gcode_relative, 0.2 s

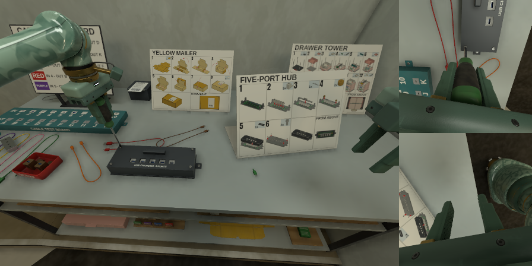R 377 -322 232, 0 0 -100, -100 0 0, 38. L 539 313 190, 0 1 -100, -98 18 0, 29. Base. Camera 175 4 467, 74 4 -68, 5 -100 0

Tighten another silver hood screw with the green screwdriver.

T2 G91 G1 X-0.3 Y-0.5 Z0.0 A0.2 B0.2 C-25.8 S19.0
